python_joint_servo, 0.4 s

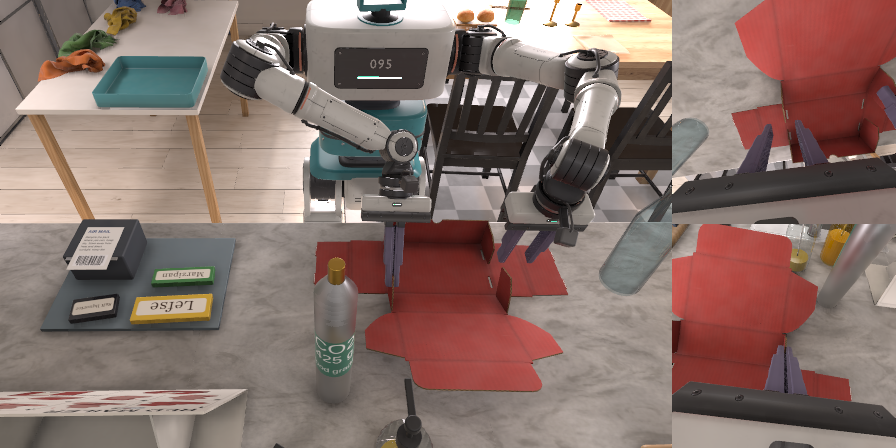R joints 110 6 -117 98 -111 67 -78, 545 7 66, 58 -3 -81, -4 -100 0, 2. L joints 106 28 -107 60 -67 100 -152, 540 237 132, -21 0 -98, -3 -100 0, 42. Torso joints 382. Base. Camera 1107 -127 776, -71 3 -70, 2 100 2
right.servo_j([1.914, 0.102, -2.039, 1.711, -1.941, 1.166, -1.357])
right.gripper.move(0.002)
left.servo_j([1.857, 0.485, -1.864, 1.043, -1.174, 1.748, -2.648])
left.gripper.move(0.042)
torso.move(0.382)
base.move(0.000, 0.000, 0.000)

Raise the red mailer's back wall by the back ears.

right.servo_j([1.909, -0.024, -2.175, 1.938, -2.357, 1.383, -0.872])
right.gripper.move(0.000)
left.servo_j([1.836, 0.486, -1.866, 1.049, -1.184, 1.727, -2.646])
